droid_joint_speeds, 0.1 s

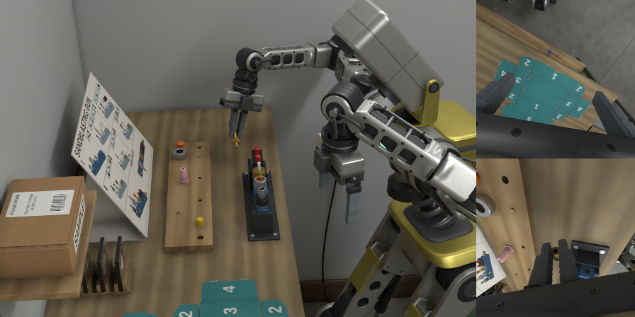R joints 109 109 -100 117 -81 79 99, 327 -437 96, 31 23 -92, -95 3 -31, 10. L joints 147 52 -107 95 128 -115 47, 350 270 356, 0 0 -100, 0 100 0, 110. Torso joints 375. Camera 891 1368 1244, -25 -80 -55, -95 32 -3

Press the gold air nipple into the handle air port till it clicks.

[0.08, 0.26, -0.35, -0.24, 1.06, 0.12, 0.11, 1.00, 0.00, 0.01, 0.00, 0.01, 0.00, 0.01, 0.01, 0.00, 0.003]
